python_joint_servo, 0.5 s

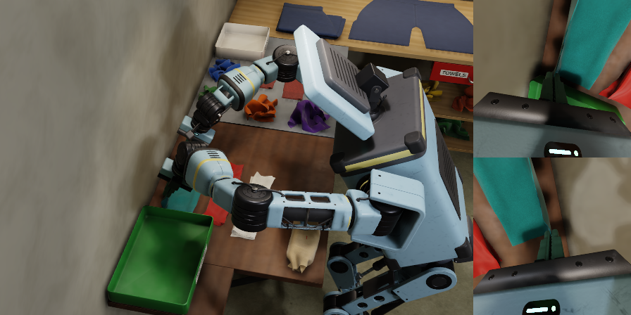R joints 129 18 -106 73 -97 62 -30, 688 -83 84, 42 8 -91, 91 -2 42, 2. L joints 129 21 -106 75 -98 62 -32, 689 113 83, 41 -6 -91, -91 -1 -42, 2. Torso joints 353. Base. Camera 260 1348 1387, 13 -74 -67, -98 -20 3
right.servo_j([2.253, 0.310, -1.853, 1.279, -1.699, 1.074, -0.524])
right.gripper.move(0.002)
left.servo_j([2.252, 0.369, -1.849, 1.308, -1.712, 1.088, -0.558])
left.gripper.move(0.002)
torso.move(0.353)
base.move(0.000, 0.000, 0.000)

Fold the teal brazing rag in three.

right.servo_j([2.220, 0.355, -1.875, 1.414, -1.719, 1.078, -0.437])
right.gripper.move(0.000)
left.servo_j([2.220, 0.418, -1.872, 1.447, -1.735, 1.094, -0.470])
left.gripper.move(0.000)
